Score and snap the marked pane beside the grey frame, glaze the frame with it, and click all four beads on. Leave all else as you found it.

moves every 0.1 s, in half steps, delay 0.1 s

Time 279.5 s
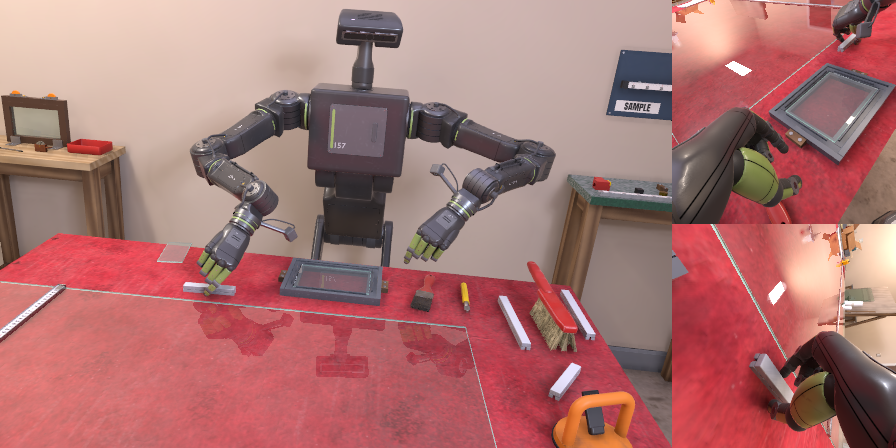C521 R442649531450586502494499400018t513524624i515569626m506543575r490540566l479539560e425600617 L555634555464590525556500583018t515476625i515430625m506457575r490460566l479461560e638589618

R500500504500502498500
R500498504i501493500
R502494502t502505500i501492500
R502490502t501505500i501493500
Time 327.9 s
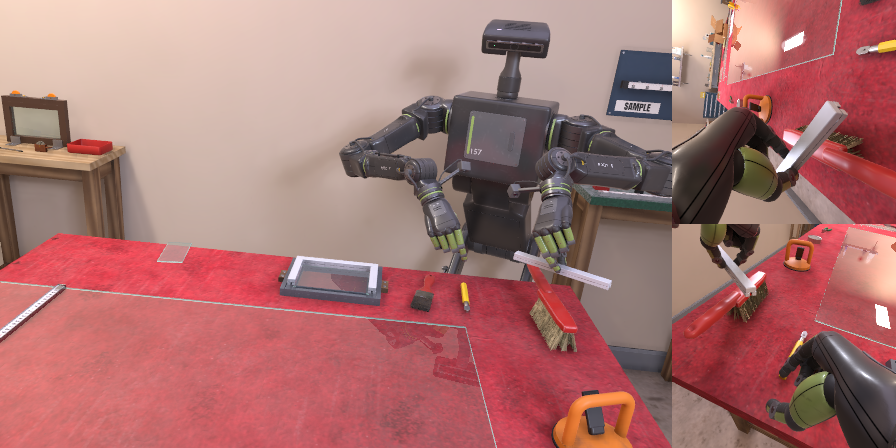C521 R585635565547588499497500400018t515524625i515570625m507543574r490540566l479539559e524604655 L625620522539587470562499579004t515467624i515440625m507455563r490457556l478458550e696581573

L463496488497448499500
L465496488498450501500
L472498490500458500500
L479496494499468498500
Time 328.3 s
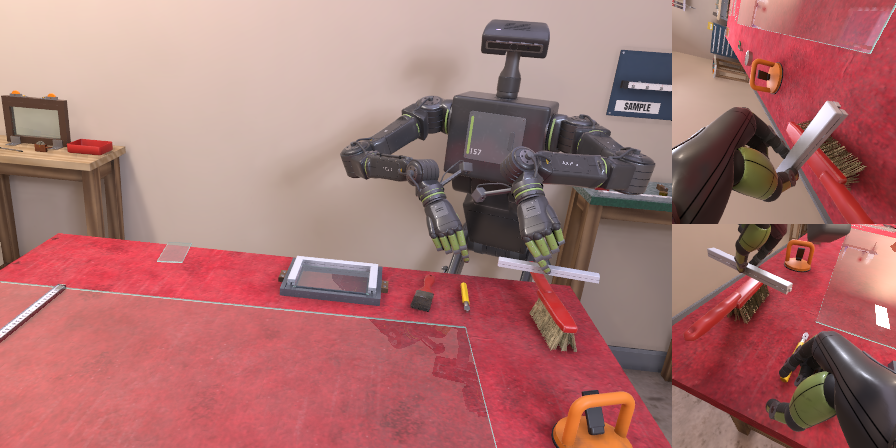C521 R585635565547588499497500400018t515524625i515570625m507543574r490540566l479539559e525604655 L617620519548587487526500597004t515467624i515440625m507455563r490457556l478458550e674581571

L489496499497484499500
L498496501498496501500
L503498501
hold
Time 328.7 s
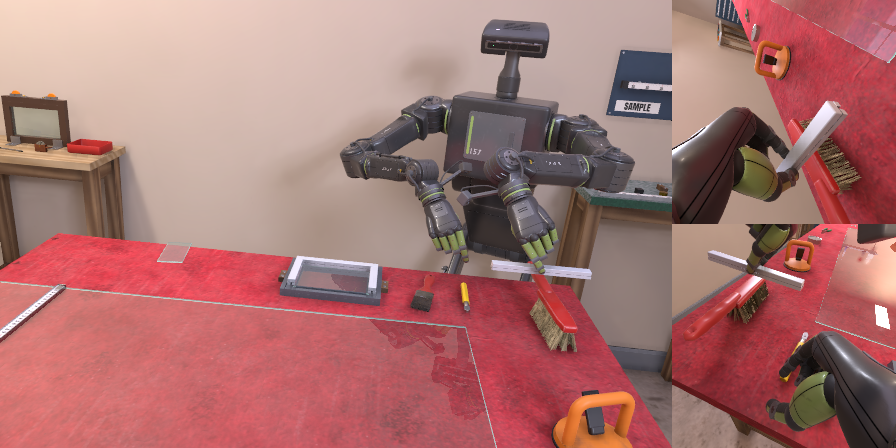C521 R585635565547588499497500400018t515524625i515570625m507543574r490540566l479539559e525604655 L614619519550587494511500599004t515467624i515440625m507455563r490457556l478458550e666580572

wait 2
R499498503
hold
R499498503
hold
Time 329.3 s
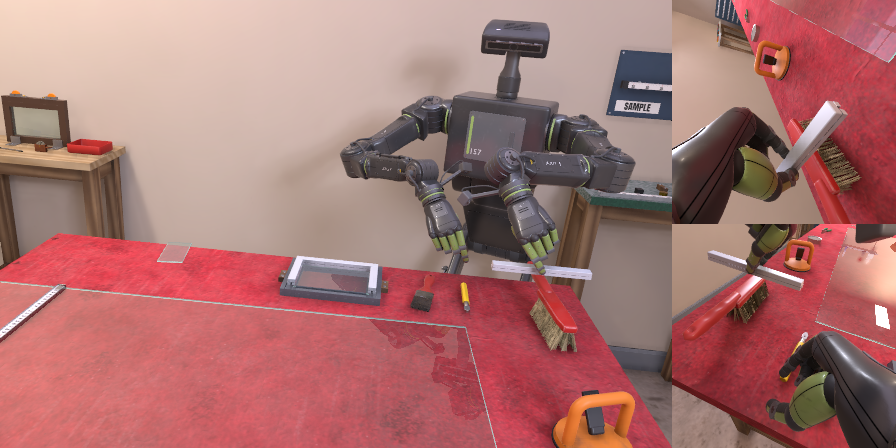C521 R585635565547588499497500400018t515524625i515570625m507543574r490540566l479539559e525604655 L614620519550587494512500599004t515467624i515440625m507455563r490457556l478458550e666581572

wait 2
B501498500
B503492500
B506484500
B510475500
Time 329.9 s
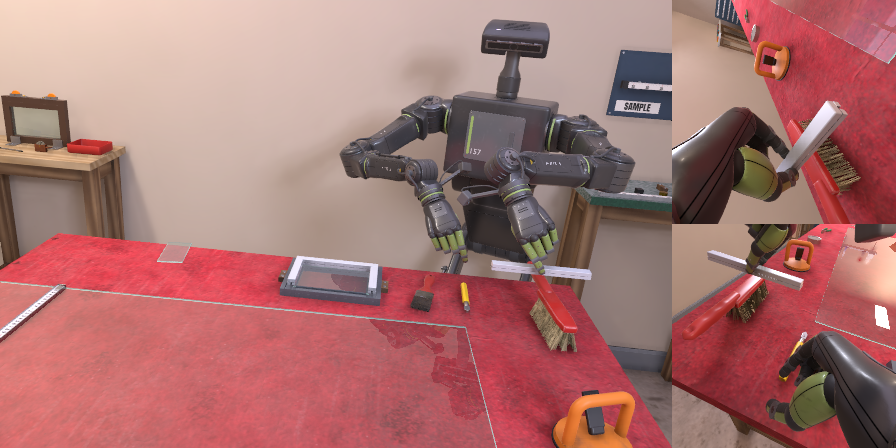C521 R584635565547588499497500400018t515524625i515570625m507543574r490540566l479539559e521604655 L613620519549587494512500599004t515467624i515440625m507455563r490457556l478458550e662581572

B513466500
B516458500
B518452500
B520447501
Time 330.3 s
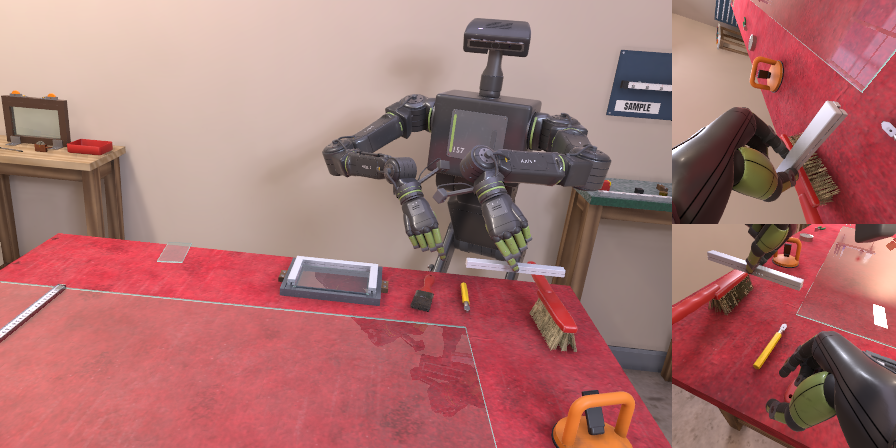C521 R566635567547588499497500400018t515524625i515570625m507543574r490540566l479539559e503604658 L595620521549587494512500599004t515467624i515440625m507455563r490457556l478458550e644581575

B522443501
B524439500
B525437500
B525435501
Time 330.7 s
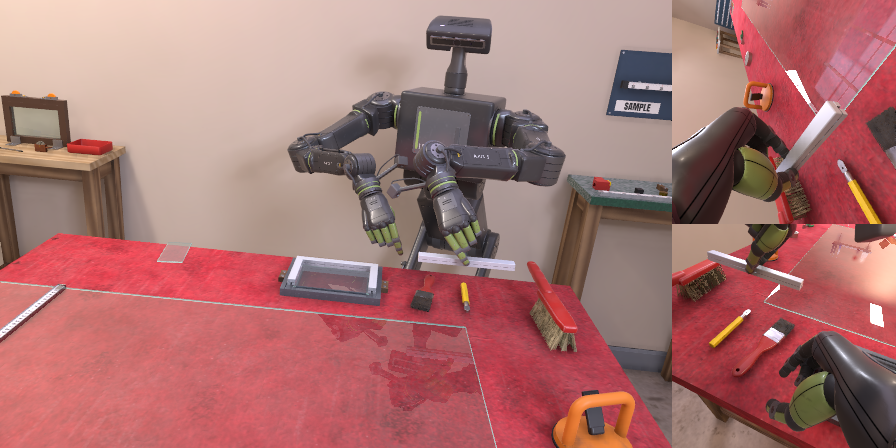C521 R543635570547588499497500400018t515524625i515570625m507543574r490540566l479539559e482604660 L573619524549587494512500599004t515467624i515440625m507455563r490457556l478458550e624581578

B525435501
B524437500
B523440500
B522443500
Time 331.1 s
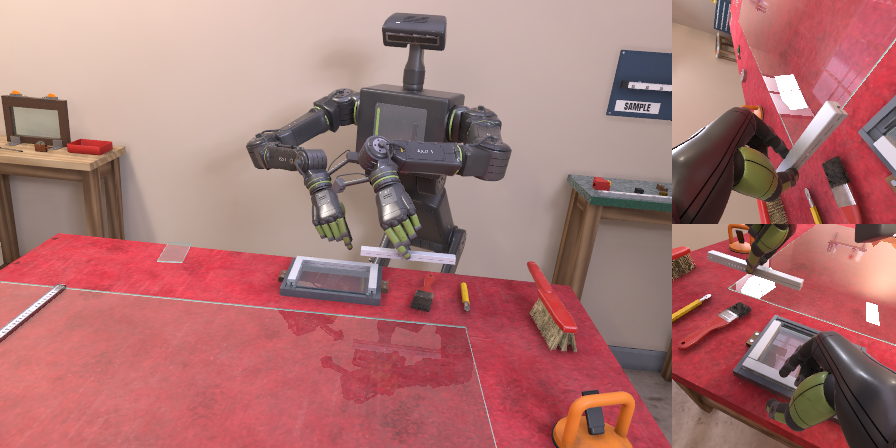C521 R509635575548588499497500400018t515524625i515570625m507543574r490540566l479539559e446604665 L539620529550587494511500599004t515467624i515440625m507455563r490457556l478458550e587581582

B520448500
B518454500
B515460500
B512467501
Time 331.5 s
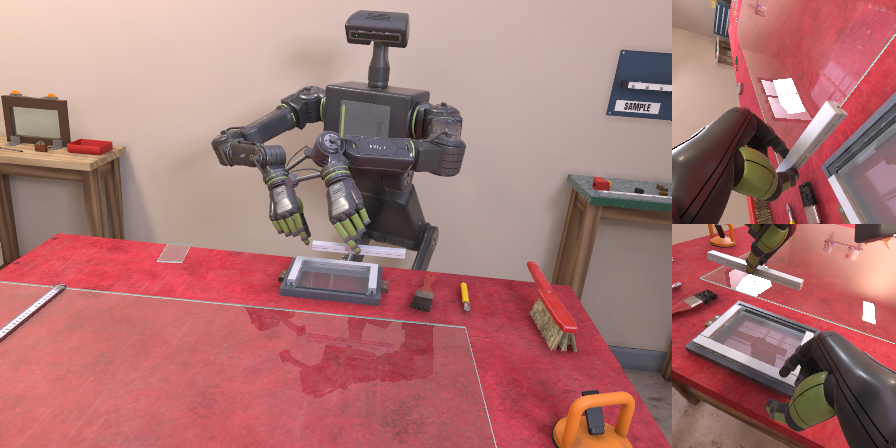C521 R488635577548588499497500400018t515524625i515570625m507543574r490540566l479539559e428604667 L517619531550587494511500599004t515467624i515440625m507455563r490457556l478458550e570581585

B509476501
B506485500
B503493499
hold
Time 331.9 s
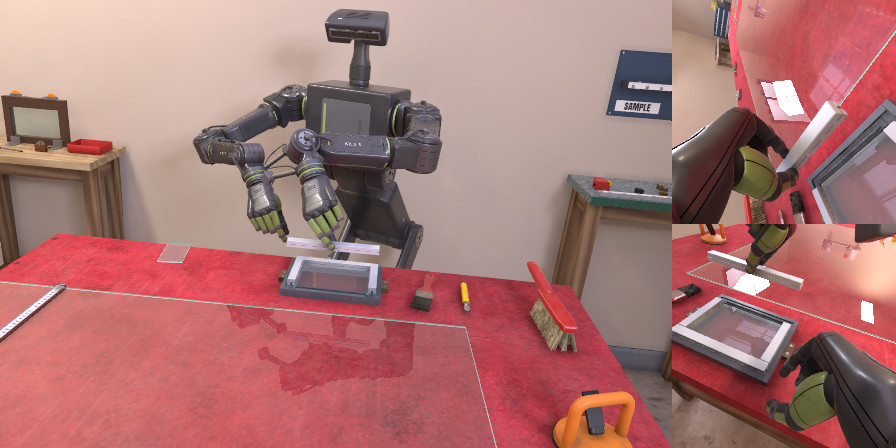C521 R476635579548588499498500400018t515524625i515570625m507543574r490540566l479539559e416604669 L505619533550587494511500599004t515467624i515440625m507455563r490457556l478458550e558581586

hold
hold
hold
hold
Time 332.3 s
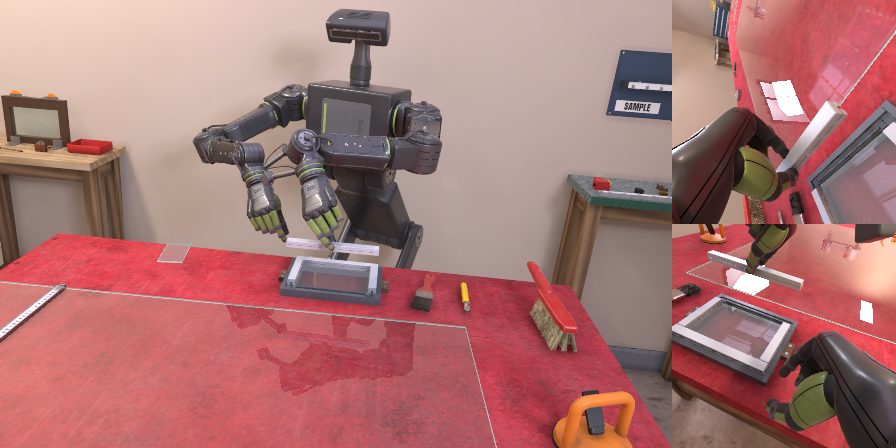C521 R477635579547588499498500400018t515524625i515570625m507543574r490540566l479539559e416604669 L506619533549587494511500599004t515467624i515440625m507455563r490457556l478458550e557581586

L495532504
L494568506
L494584506
L495574504
